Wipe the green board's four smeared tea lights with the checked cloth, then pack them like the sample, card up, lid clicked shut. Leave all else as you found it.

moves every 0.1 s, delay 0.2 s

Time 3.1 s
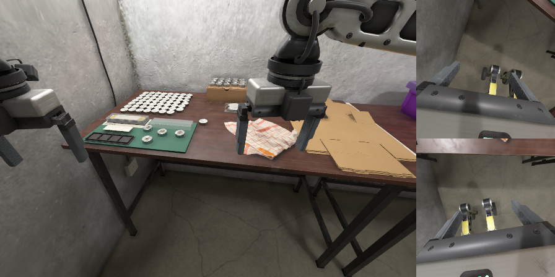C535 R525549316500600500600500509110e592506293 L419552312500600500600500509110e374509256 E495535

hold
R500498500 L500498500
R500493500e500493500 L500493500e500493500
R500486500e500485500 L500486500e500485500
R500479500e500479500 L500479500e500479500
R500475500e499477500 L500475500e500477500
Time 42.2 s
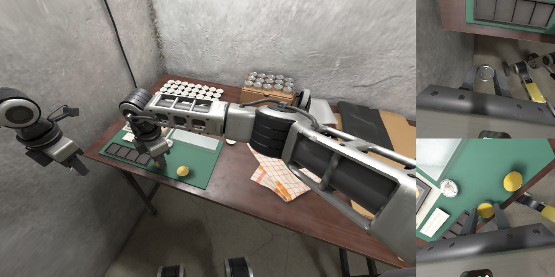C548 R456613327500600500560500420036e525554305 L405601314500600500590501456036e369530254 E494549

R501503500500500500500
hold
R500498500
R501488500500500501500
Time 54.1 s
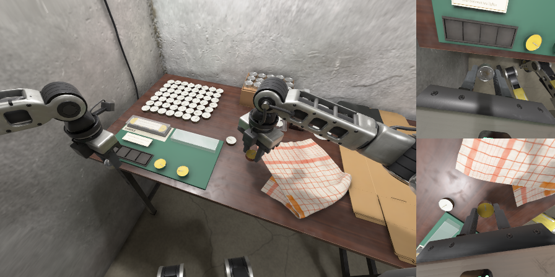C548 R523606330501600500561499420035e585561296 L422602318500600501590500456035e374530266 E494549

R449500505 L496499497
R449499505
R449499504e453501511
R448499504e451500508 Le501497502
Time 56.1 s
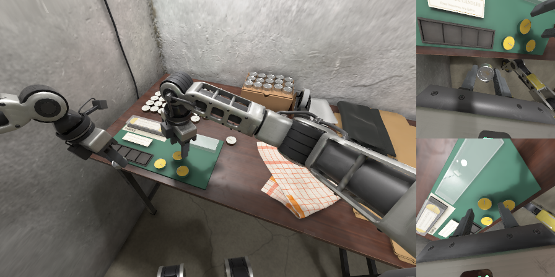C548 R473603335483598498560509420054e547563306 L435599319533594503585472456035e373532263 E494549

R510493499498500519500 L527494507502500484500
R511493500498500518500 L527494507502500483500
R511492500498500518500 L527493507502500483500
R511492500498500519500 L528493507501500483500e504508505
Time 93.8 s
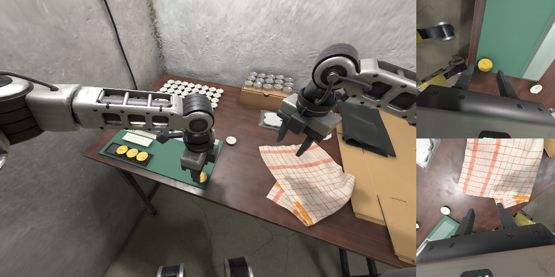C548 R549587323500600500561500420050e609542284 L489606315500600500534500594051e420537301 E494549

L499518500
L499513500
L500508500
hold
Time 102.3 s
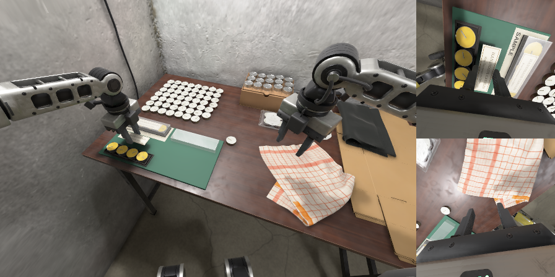C548 R549586323500600500561500420050e609542284 L429610351500600500534500594033e396536290 E494549

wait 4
L498499493
L496498485
L493497477
L493497474
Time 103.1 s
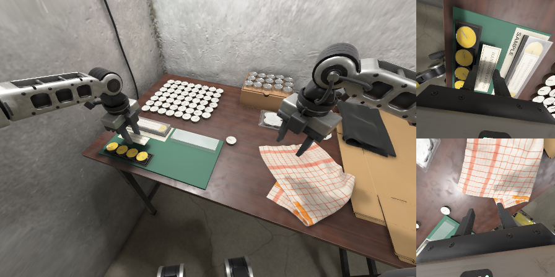C548 R549587323500600500561500420050e609542284 L429610350500600500534500594033e395536289 E494549

L494500478
L497503486
L499503493
hold
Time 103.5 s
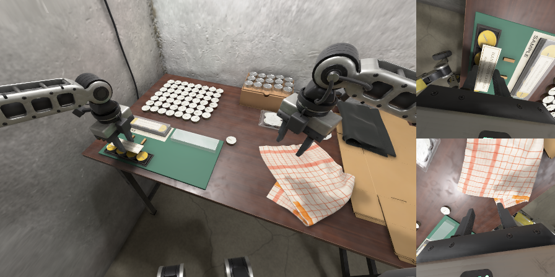C548 R549586323500600500561500420050e609542284 L426609340500600500534500594033e387535282 E494549

hold
hold
L500505501
L499509501
L499510500
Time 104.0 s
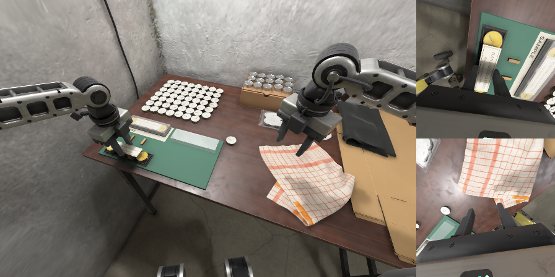C548 R549586323500600500561500420050e609542284 L426610339500600500534500594033e387535282 E494549

L500507500500499500511
hold
L499504499500500500500
hold
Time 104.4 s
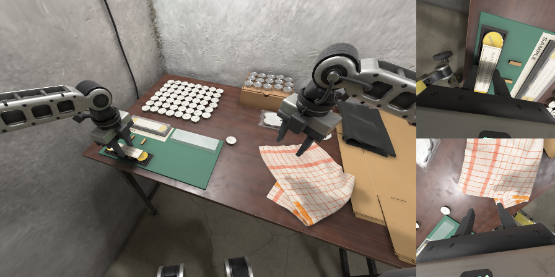C548 R549586323500600500561500420050e608542284 L426612339500600500533500594043e387536282 E494549

L500498500
L503490501
L508481502500500500520
L522480505e509490510
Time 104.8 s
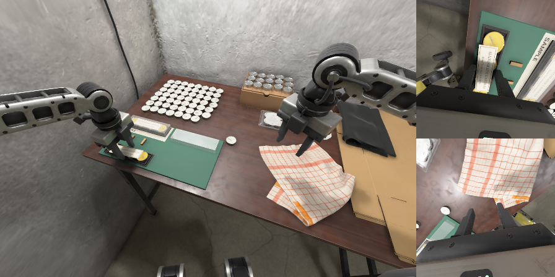C548 R549586323500600500561500420050e609542284 L426613339500600500533500594044e387537282 E494549

L536486509e520493519
L546493512e528499523
L549497512e533502524
L549499512e536503523
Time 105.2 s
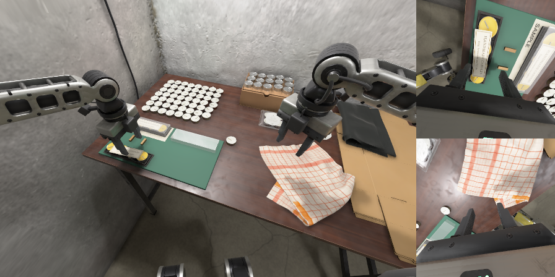C548 R549586323500600500561500420050e609542284 L437606342500600500533500594064e394534289 E494549

L549499512e539502522
L549499512e541502520
L548499512
L547499512
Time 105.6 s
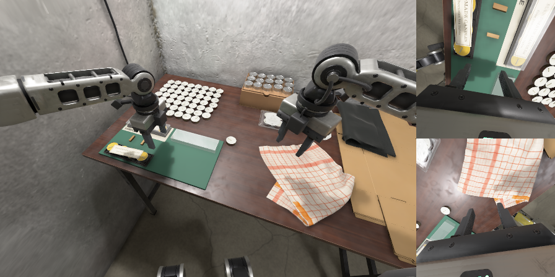C548 R549587323500600500561500420050e609542284 L455605346500600500533500594064e406535296 E494549

L545499512
L536500509
L524500506
L511499503
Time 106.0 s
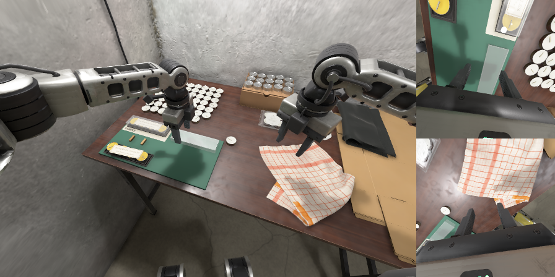C548 R549587323500600500561500420050e609542284 L475605351500600500533501594064e425536302 E494549

L504499501
hold
hold
L490500498500501500488
L478500495
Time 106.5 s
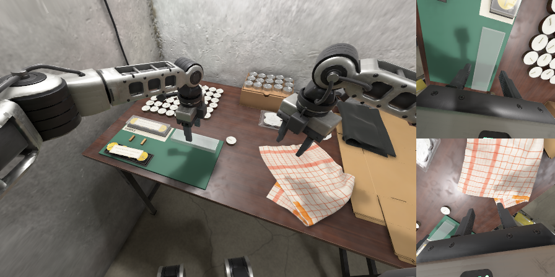C548 R549587323500600500561500420050e609542284 L482605353500600500533500594064e432537303 E494549

L466500492e465495494
L459500490e458493490
L454501489e458495488
L453501488
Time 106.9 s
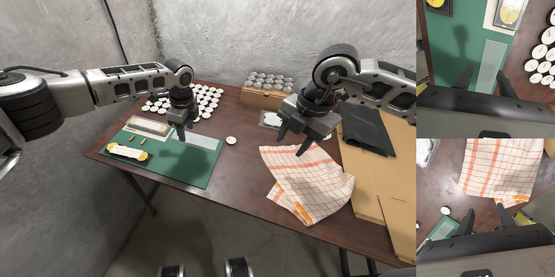C548 R549587323500600500561500420050e609542284 L474605351500600500534500594052e423536302 E494549

L452500488
L453501488
L453501488500499500500
L453500488e467495478
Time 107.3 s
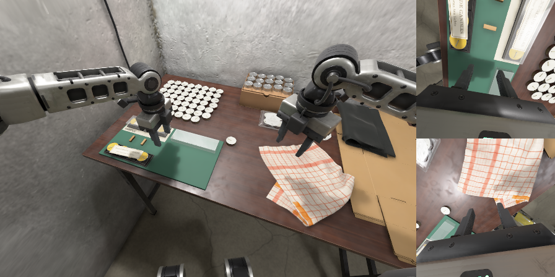C548 R549587323500600500561500420050e609542284 L451605346500600500534500594052e401535293 E494549

L454501489500500500500e470495477
L458502490e475496479
L471508493e485501486
L486513496
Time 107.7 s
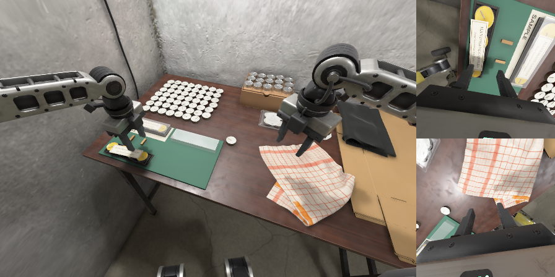C548 R549587323500600500561500420050e609542284 L432605341500600501534499594052e388533283 E494549

L495510499
L498504500
hold
hold
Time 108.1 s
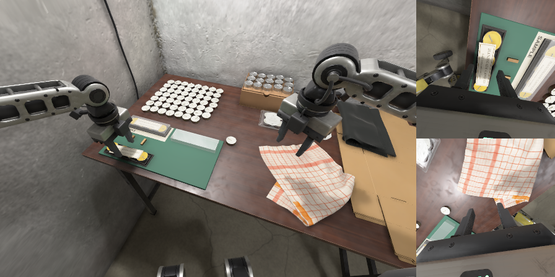C548 R549587323500600500561500420050e609542284 L426609339500600500534500594052e386534282 E494549

L501506500
L501511499
L501512499
L500507500
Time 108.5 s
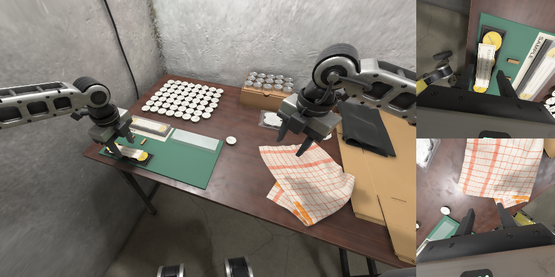C548 R549587323500600500561500420050e609542284 L426611339500600500534500594052e387535282 E494549

L500504500
hold
L500500500
L500499500500500500482
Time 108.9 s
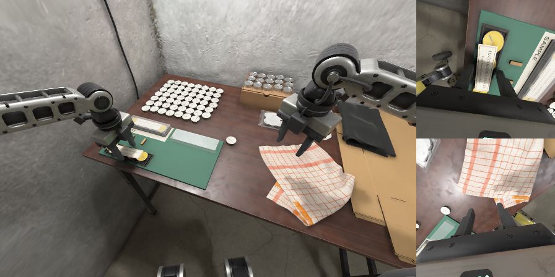C548 R549587323500600500561500420050e609542284 L426614339500600500534500594052e387536282 E494549

hold
L500500500
hold
L500500500500500500513
